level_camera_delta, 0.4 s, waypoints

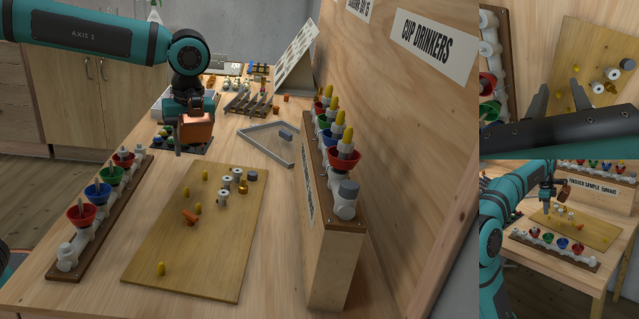R -96 399 758, -1 100 0, 96 1 29, 38. Camera 496, 3 48 87, 100 -6 0

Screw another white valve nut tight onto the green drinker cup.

R570518506501391499500
